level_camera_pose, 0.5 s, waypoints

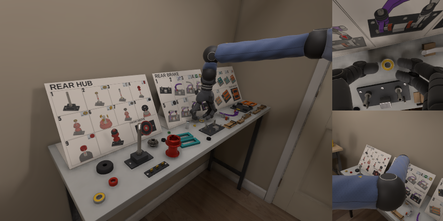R 234 402 893, 0 100 -1, 89 0 46, 35, tips 0 -30 159, 15 28 160, -15 28 160. Base. Camera 421, 2 38 93, 100 -7 0
R559600473500600499589500546035t500500500i500500500m500500500 B500500500

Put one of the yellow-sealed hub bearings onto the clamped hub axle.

R559603473500600500589500546027t500507500i500495500m500496500
